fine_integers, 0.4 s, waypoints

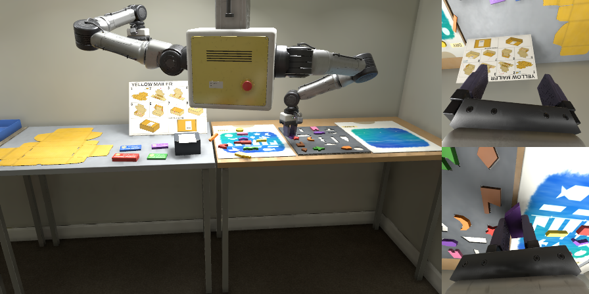R 353 -230 67, 0 0 -100, -54 84 0, 25. L 366 515 446, 0 0 -100, 0 100 0, 94. Base. Camera -1267 -189 613, 92 17 -36, 18 -98 -1
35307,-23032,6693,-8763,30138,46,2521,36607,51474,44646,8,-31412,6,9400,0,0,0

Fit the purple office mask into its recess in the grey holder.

40940,-26010,6717,-15463,27338,23,1939,36589,51473,44674,9,-31413,2,9400,9,-1,-4
